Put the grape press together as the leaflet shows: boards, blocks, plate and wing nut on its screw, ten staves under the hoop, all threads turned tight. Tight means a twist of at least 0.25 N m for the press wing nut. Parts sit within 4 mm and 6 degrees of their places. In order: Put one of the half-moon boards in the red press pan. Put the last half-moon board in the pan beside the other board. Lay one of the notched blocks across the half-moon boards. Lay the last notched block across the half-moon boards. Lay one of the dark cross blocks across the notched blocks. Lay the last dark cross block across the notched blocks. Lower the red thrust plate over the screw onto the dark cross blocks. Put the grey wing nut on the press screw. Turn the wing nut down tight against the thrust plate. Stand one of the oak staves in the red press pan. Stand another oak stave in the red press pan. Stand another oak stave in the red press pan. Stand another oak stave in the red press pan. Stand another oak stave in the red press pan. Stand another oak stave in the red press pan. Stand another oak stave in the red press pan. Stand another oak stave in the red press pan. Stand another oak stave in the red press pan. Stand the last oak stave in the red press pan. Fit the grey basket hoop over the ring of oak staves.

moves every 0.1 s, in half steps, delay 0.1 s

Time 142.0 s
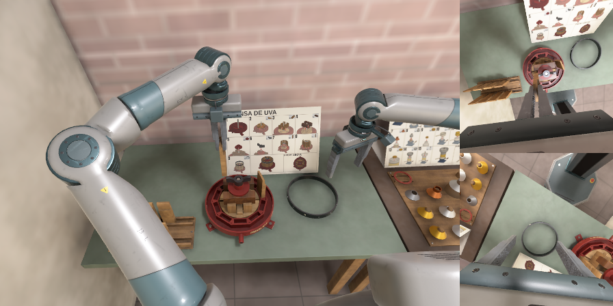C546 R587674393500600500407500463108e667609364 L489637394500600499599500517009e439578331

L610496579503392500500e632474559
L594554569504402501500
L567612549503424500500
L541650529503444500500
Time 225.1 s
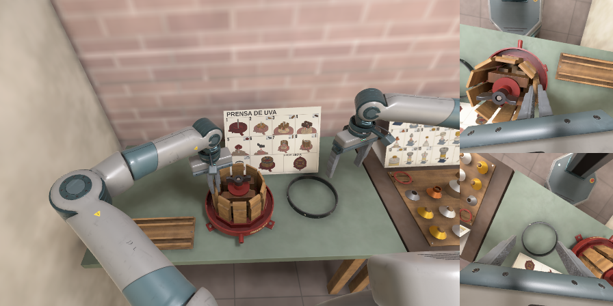C546 R587674393500600500407500463108e667610364 L476688385500600500405500468009e414614327

L501516499
L501516499
L500516497
L500514497
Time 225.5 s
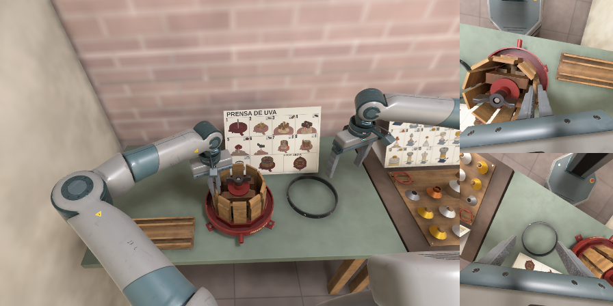C546 R587674393500600500407500463108e667610364 L476690385500600500405500468009e414615328

L499510499
hold
L500508500
L500500500
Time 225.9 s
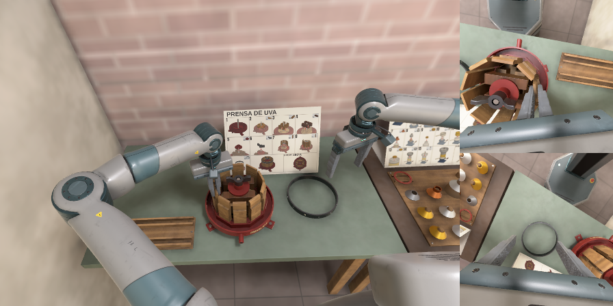C546 R588674393500600500407500463108e667609364 L476691385500600500405500468009e414616328

hold
hold
hold
L500502497
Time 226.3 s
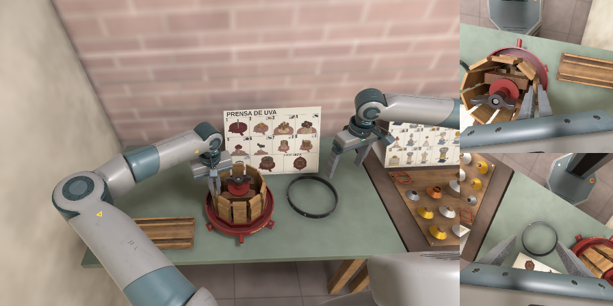C546 R587675393500600500407500463108e667610364 L476691385500600500405500468009e414616328

hold
R501500499500500500460 L500502497500500500534
R506496500500500500460
R516512504500492500460 L500500497
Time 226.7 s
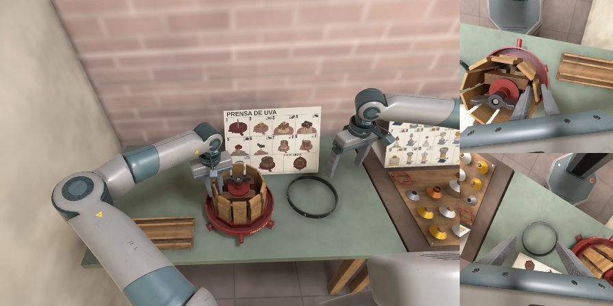C546 R587674393500600500407500463091e667610364 L476691385500600500405500468040e414616328

R527542507500480500489 L501498499
R537584511500456500500 L501492499
R547620515500430500500 L501482499
R550642518500408500500e534582494 L501464499
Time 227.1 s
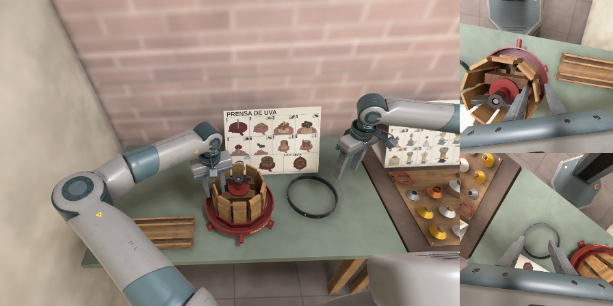C546 R592682394500600500413500450064e670613363 L476691385500600500405500468043e414616328

R551652516501396501500e535586490 L500442497
R550652515501398501500e531580488 L503414500
R544646512503410500500e524576490 L509386503500496500500
R534624511503432500500e514558494 L530380510500478500500
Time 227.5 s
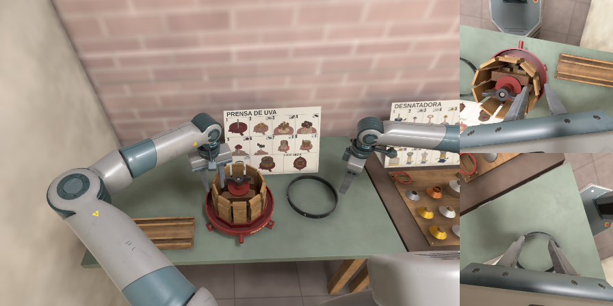C546 R599706398500600499453499412064e675627362 L476681385500600500405500468043e414612327

R523594505501458499500e508544497 L563396522500450500500
R511558503 L587430531500420500500
R506532500 L597466536500398500500
L594496536500386500500e581466551
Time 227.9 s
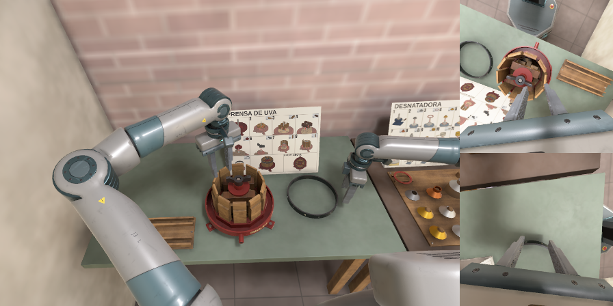C546 R603721399500600499475500403064e677636361 L488665390500600500423500436043e425599333

L588514533500382500500e578472546
L582524530500380500500e578474543
L580528530501378499500
L580530530501378499500
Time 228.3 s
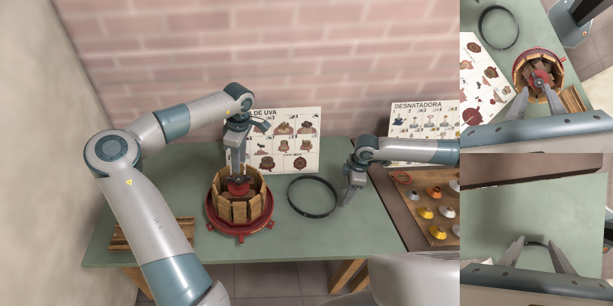C546 R603721399500600500475500403064e677636361 L501667395499600499479499402043e438595340

L580534530501378499500
L580534530501378499500
L580534530501378501500e585486536
L578534529501378501500e588486533
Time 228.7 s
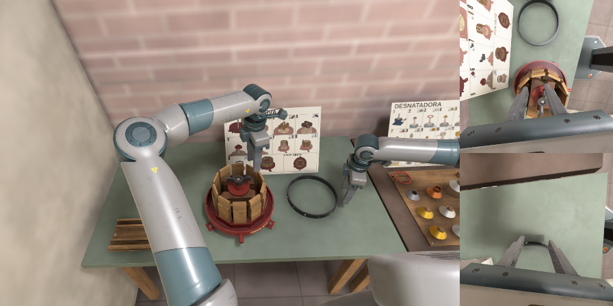C546 R603721399500600500475500403064e677636361 L513672400500600499538499407043e447594345

L578536529503378500500e591486530
L575540529503378500500e587494529
R499500499 L573546529501380499500e588498527
L568550527501380499500e587504526
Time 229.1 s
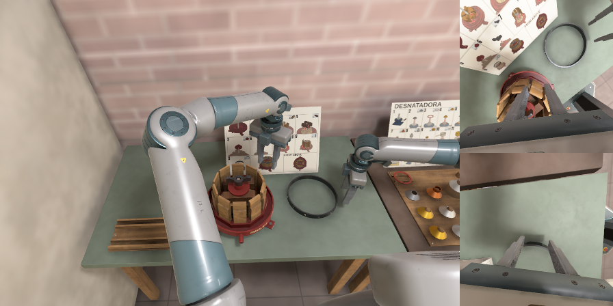C546 R603721399500600500475500403064e677636361 L525678405499600499588500452043e461592351

L565558525501380499500
L560562522503378500500
L554570519501378501500
L547574518501378501500
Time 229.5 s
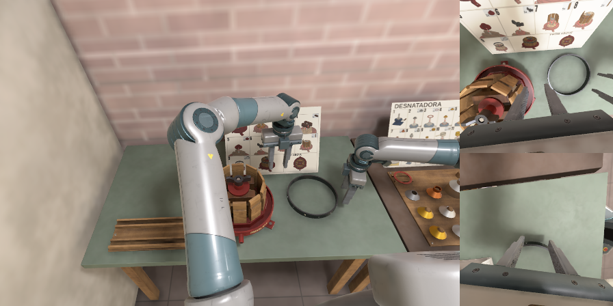C546 R603721399500600500475500403064e677636361 L537688410500600499597500525043e478593356

L541580515500378500500e558538523
L534588514503380500500e544552526
L530602510501382499500e533570529
L523610508503396500500e523580528
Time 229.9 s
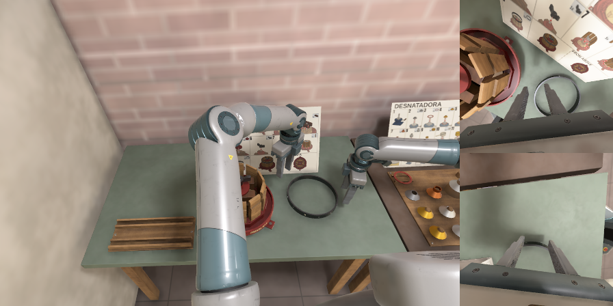C546 R603721399500600500475500403064e677636361 L543702413500600499560501580043e486600360

L517612505500420500500e516588527
L510598501500448500500e510576521
L506574500501472499500e507556515
L501548499e507534510
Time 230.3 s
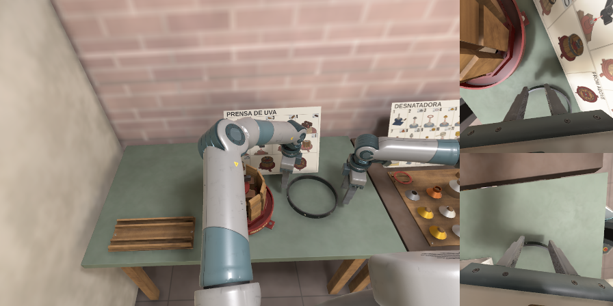C546 R603721399500600500475500403064e677636361 L545719413500600499527501596043e489613363

Le501518504
hold
hold
hold
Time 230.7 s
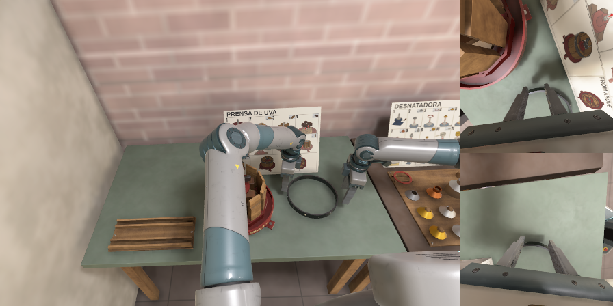C546 R603721399500600500475500403064e677636361 L545722414500600500525500597043e489615364

hold
hold
L500500497500500500521
hold
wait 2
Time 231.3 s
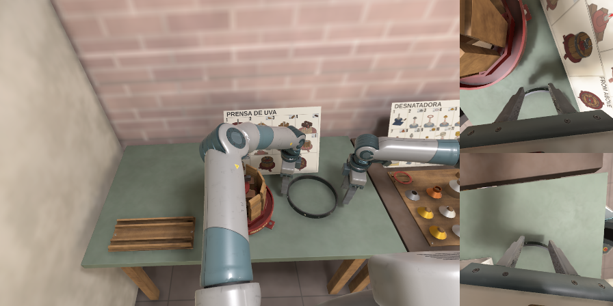C546 R603721399500600500475500403064e677636361 L546721414500600500525500597064e489615364

R499502499 L499502499
R496512499 L499514499
R493526499 L500526497
R493542499 L500542497e500540508
R494550497501500501500 L500550497501498501500e499550510
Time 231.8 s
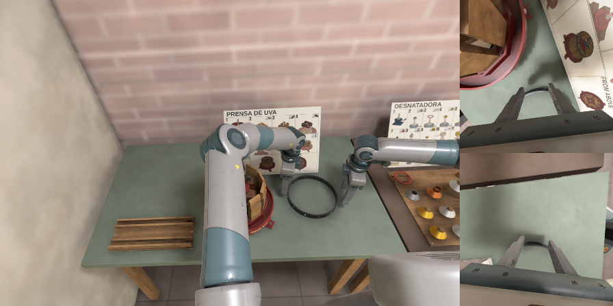C546 R603723399500600500475500403064e677637362 L546723413500600500525500597064e489616364

R497550497 L499550499e494552509
R497546497 L500546497e500540506
R499532499 L500530497500500500500
hold
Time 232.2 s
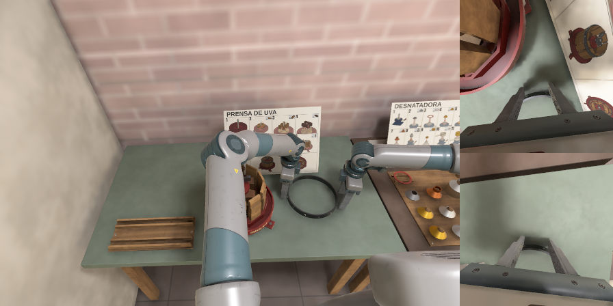C546 R602731399500600500475500403064e676641362 L546731413500600500524500597064e489623365

hold
hold
hold
R489500500 L508502497
R479500502 L520502494
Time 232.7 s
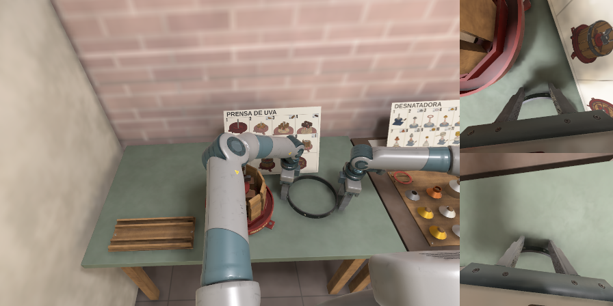C546 R602733399500600500475500403064e675642362 L546733413500600500525500597064e489624365

R473498505499500499500 L524502493
R476500505 L524500493
R477498503 L520500494501500499500
R479496502 L521498493
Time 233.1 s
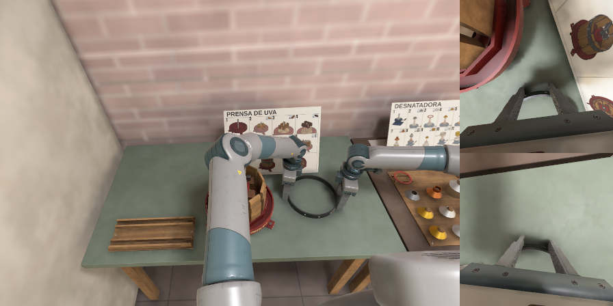C546 R600733400501600500474500403065e673642364 L547733413499600500525501597064e491625366

R479484502 L521486493
R479468502e496480504 L521468493
R479436502e501464501 L521438493
R480408500 L523410491
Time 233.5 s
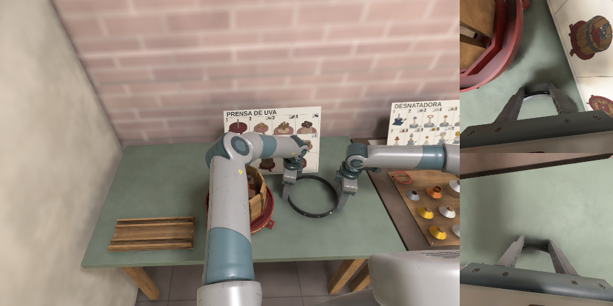C546 R600732400502600499474500403065e672641365 L547732413497600500525501597064e491624365

R480378500 L523380491
R480358500 L523360491
R479346502e500422494 L521348493
R475340500 L517342491
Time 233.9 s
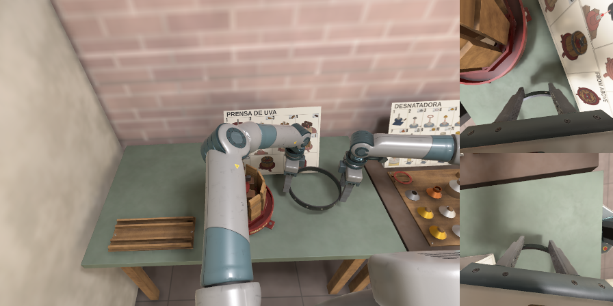C546 R600716400502600499474500403065e674633364 L547716413497600501525500597064e489613363

R463340498 L506342489
R450342494 L493346485
R426354490 L469356481
R402368486e437426525 L445370477
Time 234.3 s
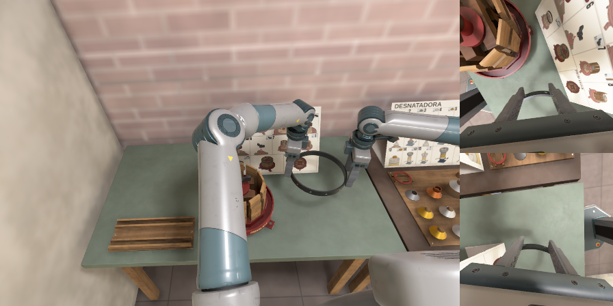C546 R598688399502600499474500403065e671618363 L544688413497600501525500597065e484596358

R375392482e411432537 L418394473
R354416478e393440544 L396418469
R340444475e380454548 L382446466
R331464472e370462547 L374466463
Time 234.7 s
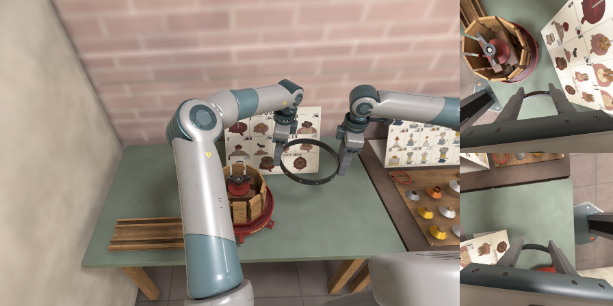C546 R581672396502600499474499403065e657608369 L528672410498600501525499597065e467587350

R329480473e365472544 L371482463
R326488473e358480540 L369490462
R326494473e355486534 L368494464
R326498473e353488527 L368498464
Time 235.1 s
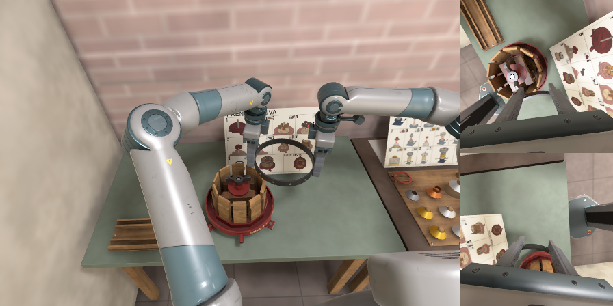C546 R557669392503600498474499403065e635604376 L504669405498600502525499597065e447586341

R327504471e352494520 L368506464
R331516472e355502515 L374518463
R355536476 L398538467
R385554483 L428554474
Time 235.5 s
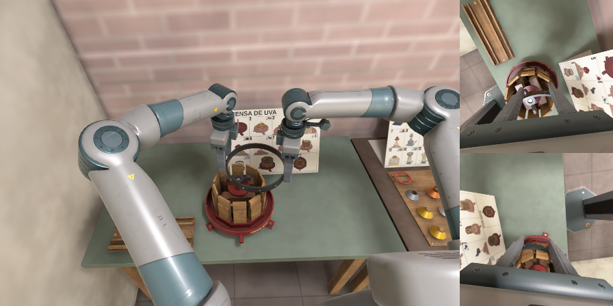C546 R533671387503600498474499403065e613604378 L480671401498600502525499597065e430589331

R423558490 L466560481
R453552496 L496552487
R470532499 L513534490
hold
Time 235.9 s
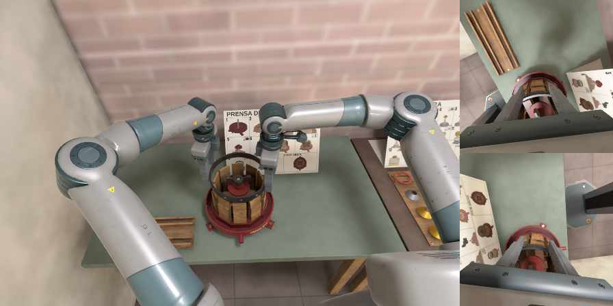C546 R524680385503600498475499403065e606610380 L470681399498600502525499597065e425594329

R482502499504498507500
hold
hold
hold
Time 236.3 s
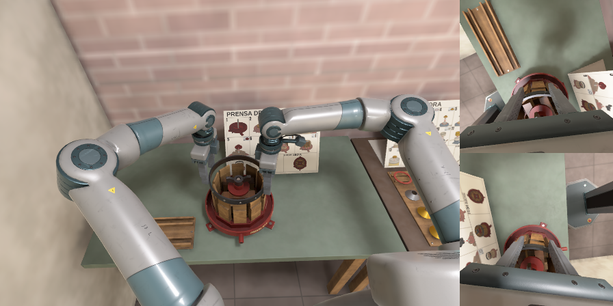C546 R523682385503600498475499403065e606610380 L470682399498600502525499597065e425594329

R483496500 L525498494
R484498499 L527502493
R484502499 L528504491
R484506499 L528508491
R483510500 L525510491
R483510500 L524512493
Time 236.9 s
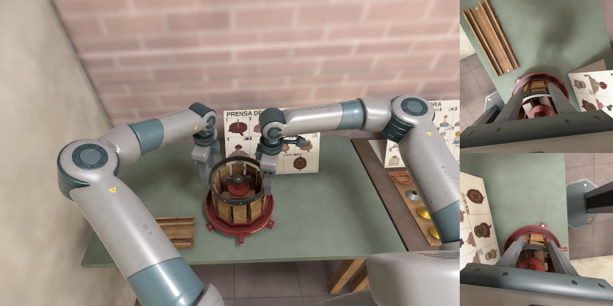C546 R524683385502600498475499403065e607611380 L471683398498600502525499597065e425594330

R483512500 L524512493
R483510500 L524514493
R483510500 L524512493
R482510502 L524512493
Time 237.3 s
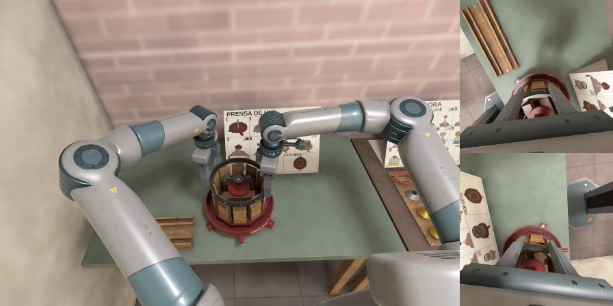C546 R524686385502600498475499403065e607613380 L471686398498600501525499597065e425596331

R482510502 L524512493
R482510502 L524512493
R482510502 L525512494e511502511
R482510502 L525512494
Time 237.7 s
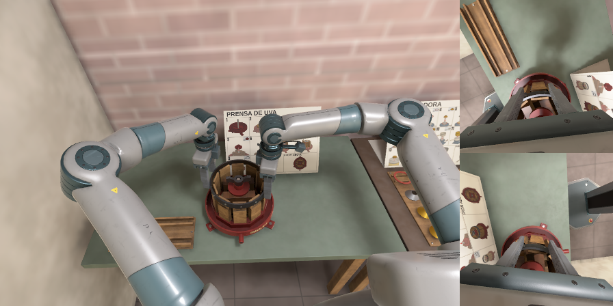C546 R524688385502600498475499403065e607614381 L471688398498600501525499597065e425596331

R482512502e494502500 L525512494
R482510502 L524512493
R480510500 L524514493
R480510500 L524514493
